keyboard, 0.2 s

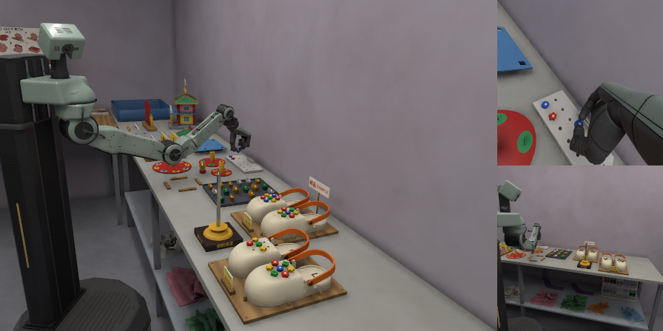R -28 594 1943, 1 100 1, 69 -1 72, 5, tips 23 38 129, 24 70 131, 8 53 78, -13 51 69. Base. Camera 667, 1 33 95, 100 -4 0

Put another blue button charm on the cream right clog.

> a15 r24 s20 q8 x5
